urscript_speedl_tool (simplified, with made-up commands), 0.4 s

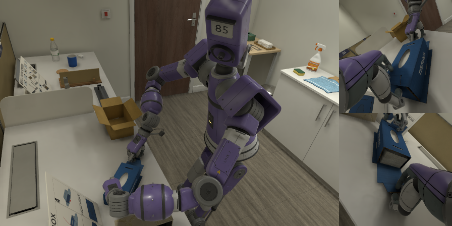R -94 932 897, 0 100 0, -69 0 -73, 4, tips 18 33 107, 18 61 107, 6 44 74, -10 40 66. L -156 881 644, -11 96 25, 39 27 -88, 33, tips 16 -14 109, 15 -80 109, 6 -43 74, -10 -40 66. Base. Camera 1769, 4 57 82, 100 -8 0

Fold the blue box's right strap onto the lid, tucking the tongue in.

right: speedl(in_tool([0.004, 0.005, 0.002, 0.08, 0.00, 0.00]), a=5)
right: rq_move(244)
right: set_thumb([0.000, 0.000, 0.000])
right: set_index([0.000, 0.000, 0.000])
right: set_middle([0.000, 0.000, 0.000])
right: set_ring([0.000, 0.000, 0.000])
left: speedl(in_tool([0.000, 0.000, 0.000, 0.00, 0.00, 0.00]), a=5)
left: rq_move(207)
left: set_thumb([0.000, 0.002, 0.000])
left: set_index([0.000, -0.003, 0.002])
left: set_middle([0.000, 0.000, 0.000])
left: set_ring([0.000, 0.000, 0.000])
set_base([0.000, 0.000, 0.000])
